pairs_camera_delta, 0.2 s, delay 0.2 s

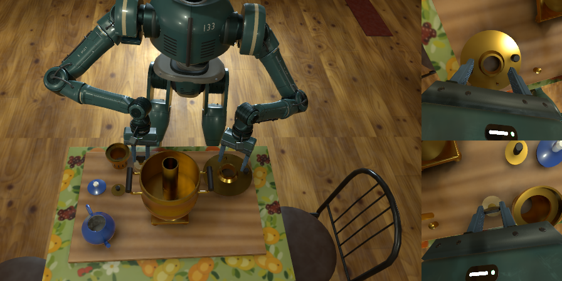R -253 64 1302, -10 81 57, -99 -2 -15, 34. L 75 80 1287, -21 80 57, -91 -37 18, 76. Base. Camera 1152, 9 -61 -79

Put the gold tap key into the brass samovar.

R: position x=+5 y=-19 z=-24 grip=-32 | L: position x=+0 y=+0 z=+0
